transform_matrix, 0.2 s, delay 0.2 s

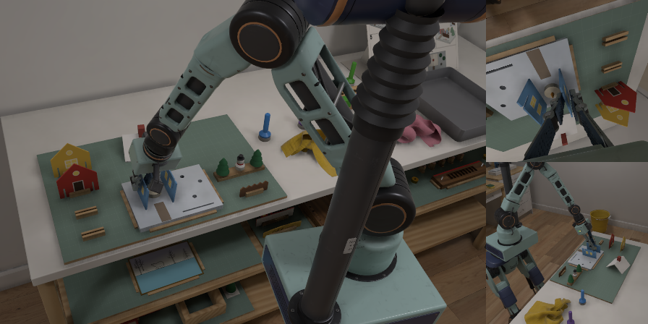R 396 370 69, 40 19 -90, -18 98 12, 16. Base. Camera -451 427 884, 71 -26 -66, -27 -96 8
matrix: -0.898 -0.177 0.404 0.396 -0.109 0.977 0.185 0.370 -0.427 0.122 -0.896 0.069; gripper: 0.016
base: 0.000 0.000 0.000

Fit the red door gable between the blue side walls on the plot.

matrix: -0.898 -0.177 0.402 0.391 -0.108 0.976 0.189 0.369 -0.426 0.126 -0.896 0.080; gripper: 0.013
